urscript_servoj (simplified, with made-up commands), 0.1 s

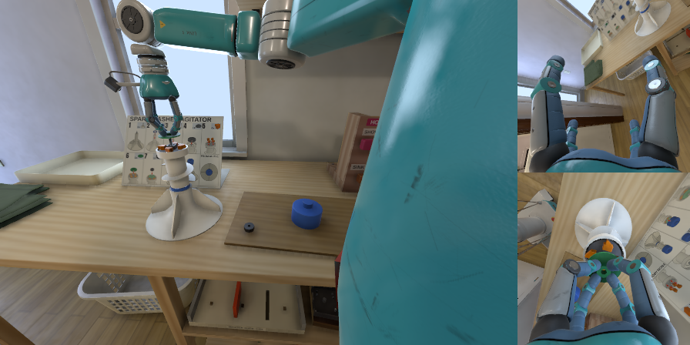R joints 74 50 -58 67 -98 96 -71, 573 -325 273, 0 -1 -100, 19 -98 1, 17, tips 0 -15 123, 15 0 122, 0 15 122, -15 0 122. L joints -1 100 22 143 -94 37 -69, 383 254 457, 70 -53 -48, -66 -74 -15, 126, tips 0 73 123, 73 0 123, 0 -73 123, -73 0 123. Torso joints 544. Base. Head -57 26. Camera 127 -77 369, 50 -75 -43, -83 -55 0
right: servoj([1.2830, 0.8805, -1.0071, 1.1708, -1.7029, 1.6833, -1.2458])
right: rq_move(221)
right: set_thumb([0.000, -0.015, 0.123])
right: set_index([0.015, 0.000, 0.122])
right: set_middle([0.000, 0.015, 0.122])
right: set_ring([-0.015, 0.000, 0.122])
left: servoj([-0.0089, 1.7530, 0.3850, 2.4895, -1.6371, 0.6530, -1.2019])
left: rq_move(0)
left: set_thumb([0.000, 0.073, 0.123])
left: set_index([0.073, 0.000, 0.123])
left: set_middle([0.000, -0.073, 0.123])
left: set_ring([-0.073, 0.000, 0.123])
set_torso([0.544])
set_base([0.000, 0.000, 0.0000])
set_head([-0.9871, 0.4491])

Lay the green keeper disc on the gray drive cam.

right: servoj([1.2843, 0.8744, -1.0045, 1.1496, -1.6948, 1.6851, -1.2601])
right: rq_move(251)
right: set_thumb([0.000, -0.013, 0.122])
right: set_index([0.013, -0.002, 0.121])
right: set_middle([0.000, 0.012, 0.121])
right: set_ring([-0.013, -0.002, 0.121])
set_base([0.000, 0.000, -0.0004])
